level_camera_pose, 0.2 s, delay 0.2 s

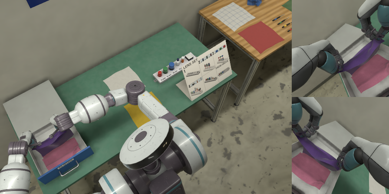R -597 1500 728, 0 100 0, -70 0 72, 0, tips 22 51 152, 30 69 155, 6 68 154. L -747 1501 622, 0 100 0, 43 0 -90, 0, tips 22 -52 151, 30 -70 155, 6 -66 152. Base. Camera 1742, -4 85 53, 100 5 0
R351875432500600500430500572000t500500500i500500500m500500500 L313875406500600500543500410000t500500500i500500500m500500500 B500500500

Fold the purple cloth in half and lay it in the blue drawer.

R349879435501600501431500572000t502517493i500487495m500494497 L311879408500600500544500410001t502485494i499513495m500500499
